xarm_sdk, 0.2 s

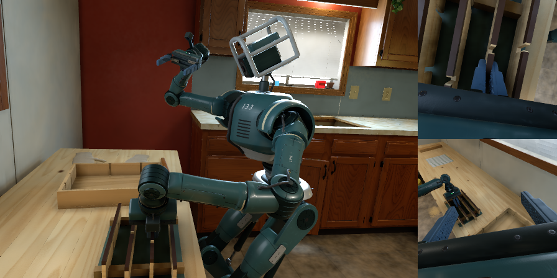R 366 -99 1260, 70 63 -33, 71 -66 24, 110. L 493 315 828, -8 -48 -87, -99 17 0, 7. Base. Camera 612 1033 1250, -33 -92 -22, -94 33 6
right.set_servo_cartesian([365.7, -98.8, 1259.6, 143.7, -65.7, 80.9])
right.set_gripper_position(850)
left.set_servo_cartesian([493.1, 314.6, 828.5, -179.8, -29.4, -99.7])
left.set_gripper_position(56)
base.move(0.0, 0.0, 0.0)

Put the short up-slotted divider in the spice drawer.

right.set_servo_cartesian([365.8, -98.5, 1259.5, 143.7, -65.7, 80.9])
left.set_servo_cartesian([493.1, 314.6, 842.4, -179.7, -29.4, -99.7])
left.set_gripper_position(0)
base.move(-0.1, 0.0, 0.0)
